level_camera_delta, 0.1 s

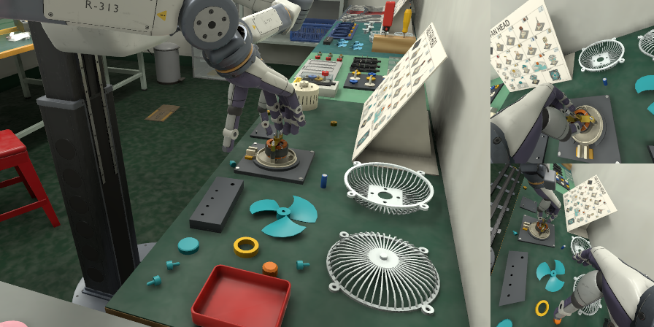R 19 266 586, 0 100 -1, 74 0 67, 96, tips 15 -12 123, 21 106 124, 4 106 125, -13 107 122, -28 104 102. L 75 370 841, 0 99 -17, -99 -2 -11, 12, tips 15 -28 124, 15 -66 125, 6 -44 71, -10 -41 65, -22 -39 59. Base. Camera 459, 0 48 88, 100 0 0

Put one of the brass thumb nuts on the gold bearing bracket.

R500500500 L500466500500500500501t500500500i500501500m500500501r500501501l500500500 B500500500
